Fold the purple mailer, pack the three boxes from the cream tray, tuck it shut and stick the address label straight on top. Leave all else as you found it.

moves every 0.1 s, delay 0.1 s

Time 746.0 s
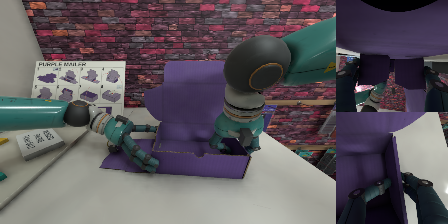C523 R543554310524592532597481483005t500492638i512514645m488515645e599483270 L491554317591539491510501599126t500577644i512426647m488425646e392507269

hold
hold
L501501501500500500500
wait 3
Lt500476507i500528506m500514505
Lt500488504i500513504m500507502
Lt500501500i500499500m500500501
Lt500501500i500498499m500499500
Lt500502499i500498498m500498499
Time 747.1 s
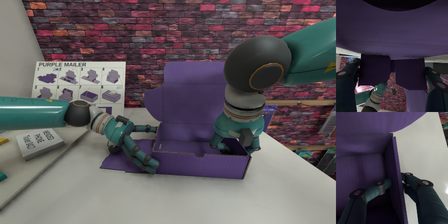C523 R543553310524592532597481483005t500492638i512514645m488515645e598483270 L491554317591540490510501599126t500580643i512425646m488424645e392506270

Lt500503498i500497498m500497498
Lt500506496i500492496m500493496
L500500502t500504497i500494497m500494497
Lt500501499m500497498
Lt500499501
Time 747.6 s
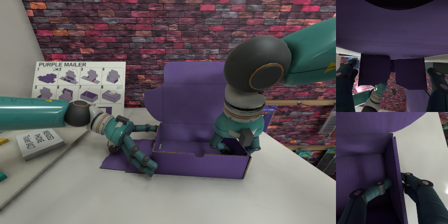C523 R543553310524592532597481483005t500492638i512514645m488515645e598483270 L491554317591540490510501599126t500584640i512418642m488418642e392506269

hold
hold
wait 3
L501499501
L502495502
L502492503501499500500
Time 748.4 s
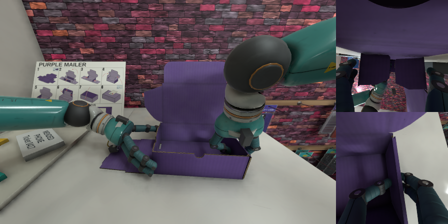C523 R543553310524592532597481483005t500492639i512514645m488515645e598483270 L491554317591539490510501599126t500583641i512418642m488418642e392506270

L501492502
L500493502
L501493502
L501495502
hold
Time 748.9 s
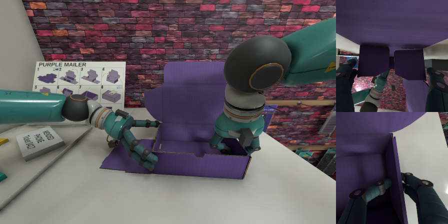C523 R543553310524592532597481483005t500492639i512514645m488515645e598483270 L492549317591539492509500600126t500583641i512418642m488418642e390504270

L500500501
hold
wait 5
L502501500t500494503i500505503m500504502
L503501500t500487505i500512505m500511505
L503502500i500512504
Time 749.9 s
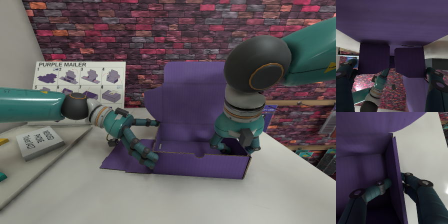C523 R543553310524592532597481483005t500492639i512514645m488515645e598483270 L492549317592539492509500600126t500579643i512422644m488422643e390503270

L503502500t500503499i500507502m500501501
R503513500499501500500 Lt500495502i500505502m500502501
Lt500483507i500511505m500510504
Lt500472508i500518506m500517505
Li500519506
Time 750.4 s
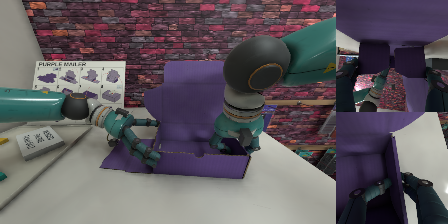C523 R543554310524591532596481482005t500493638i512514645m488515645e598483270 L492549317592540492509500600126t500577644i512424645m488424644e391504270

Lt500472508i500523507m500519506
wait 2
R504511499499498506500t500505499i500485494m500486494 L503502500
R505509499499496512500t500501501i500489496m500489496
R506507499499495515500t500499502i500491497m500491497
R505506499500495515500t500498502i500493498m500493498
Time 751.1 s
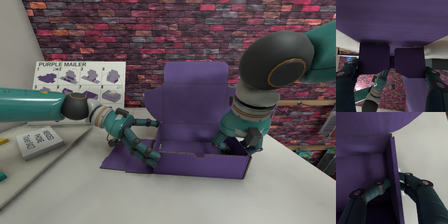C523 R543553309510594534599494487007t500490640i512513645m488514645e606482265 L492549317591540492509500600126t500578644i512424645m488424645e390503270

R505504499500495515500t500498502i500495499m500496499
R504502499500494514500t500499501i500498500m500498500
R503501499501494514500t500502500
R503500499501495514500
R502500499500497509500i500498500m500498500 Lt500471507i500526506m500522507
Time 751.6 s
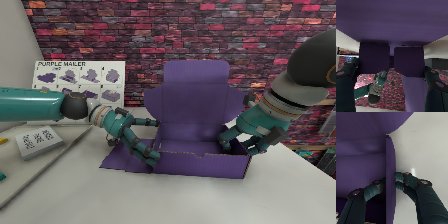C523 R544552309483592536598520497011t500486643i512513646m488514645e618481253 L492549317591540492509499600126t500573646i512426646m488426645e390503270

R501501499500499504500t500502499m500499500 Lt500472506i500527505m500524507
Rt500501500i500498500m500499500
Rt500502500m500498500 Lm500523506
Rt500506498i500495499m500496499
Rt500513494i500489497m500490497 L501503500499500500500
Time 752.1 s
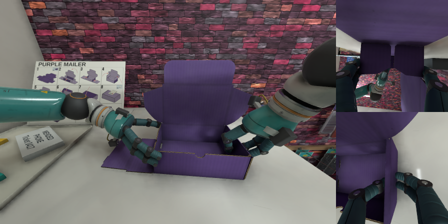C523 R544552309479591536597523498011t500486643i512514646m488514646e619481251 L492549317592539492509499600126t500573646i512427646m488427646e390503270

R500501500500499502500t500520489i500483493m500484493
hold
Rt500519490i500483493m500484494
R499502500499501497500
R498504501499503491500
